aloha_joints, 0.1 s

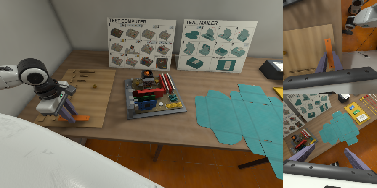R joints 120 57 -69 126 -72 107 -85, 369 -219 389, 42 3 -91, -34 -92 -19, 128. L joints 103 103 -120 131 77 -79 -38, 264 419 49, 0 0 -100, -92 -38 0, 23. Torso joints 386. Base. Camera 141 31 530, 59 26 -77, 40 -92 0
[1.800, 1.804, -2.091, 2.280, 1.339, -1.384, -0.666, 0.18, 2.086, 0.987, -1.200, 2.194, -1.262, 1.868, -1.476, 1.00, 0.386, 0.000, 0.000, 0.000]

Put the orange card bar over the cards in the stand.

[1.802, 1.803, -2.082, 2.283, 1.345, -1.393, -0.662, 0.12, 2.086, 0.987, -1.201, 2.194, -1.262, 1.868, -1.476, 1.00, 0.386, 0.000, 0.000, 0.000]
